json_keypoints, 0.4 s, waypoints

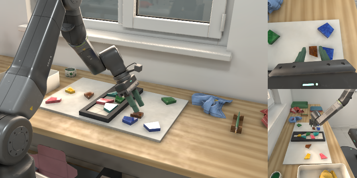R 625 -95 57, 6 -53 -85, -99 -11 -1, 44. Base. Camera -330 -565 605, 81 42 -41, 47 -88 3
{"arm": {"points": [618.0, -31.5, 158.4, 657.5, -91.1, 56.8, 593.4, -98.1, 56.4]}, "base": [0.0, 0.0, 0.000]}

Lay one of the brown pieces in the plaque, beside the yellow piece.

{"arm": {"points": [617.6, -32.6, 137.2, 656.4, -92.6, 35.5, 592.3, -99.0, 35.3]}}
